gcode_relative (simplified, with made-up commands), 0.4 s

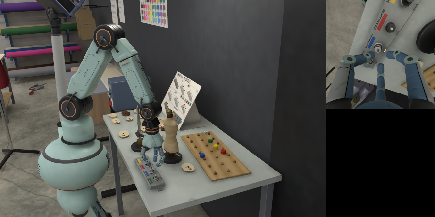R 276 -251 78, 0 0 -100, 100 -1 0, 31, tips 0 -23 146, 21 12 146, -20 12 147. Base. Camera -75 -1384 782, 32 88 -35, 93 -35 -5

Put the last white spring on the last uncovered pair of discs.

G91 G1 X80.6 Y-32.5 Z23.7 A-0.1 B0.0 C4.4 S30.9
